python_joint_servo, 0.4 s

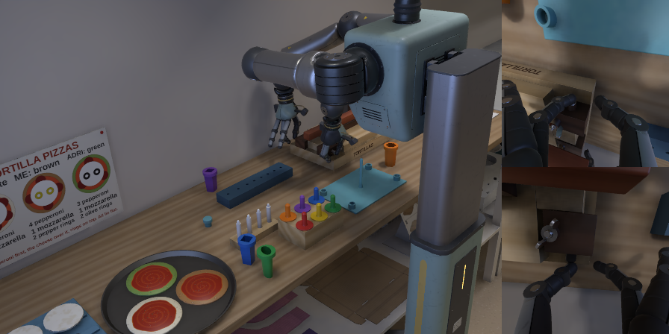R joints 89 7 -127 52 -64 24 40, 629 -150 68, -10 -3 -99, -16 99 -1, 24, tips 0 -21 145, 23 102 129, 0 20 147, -23 103 129. L joints 86 -5 -117 97 -51 -22 99, 420 -147 62, 21 -26 -94, 1 97 -26, 28, tips 0 23 145, 23 -101 131, 0 -22 147, -23 -102 129. Torso joints 869. Base. Camera -702 1170 949, 68 -56 -47, -67 -74 -8
right.servo_j([1.552, 0.127, -2.210, 0.904, -1.123, 0.421, 0.693])
right.gripper.move(0.024)
right.move_thumb(0.000, -0.021, 0.145)
right.move_index(0.023, 0.102, 0.129)
right.move_middle(0.000, 0.020, 0.147)
right.move_ring(-0.023, 0.103, 0.129)
left.servo_j([1.499, -0.085, -2.046, 1.691, -0.883, -0.388, 1.720])
left.gripper.move(0.028)
left.move_thumb(0.000, 0.023, 0.145)
left.move_index(0.023, -0.101, 0.131)
left.move_middle(0.000, -0.022, 0.147)
left.move_ring(-0.023, -0.102, 0.129)
torso.move(0.869)
base.move(0.000, 0.000, 0.000)

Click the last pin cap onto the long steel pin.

right.servo_j([1.556, 0.150, -2.195, 0.945, -1.119, 0.400, 0.705])
left.servo_j([1.499, -0.085, -2.046, 1.691, -0.884, -0.389, 1.722])
left.move_thumb(0.000, 0.024, 0.145)
left.move_index(0.023, -0.103, 0.129)
left.move_middle(0.000, -0.022, 0.146)
left.move_ring(-0.023, -0.103, 0.129)
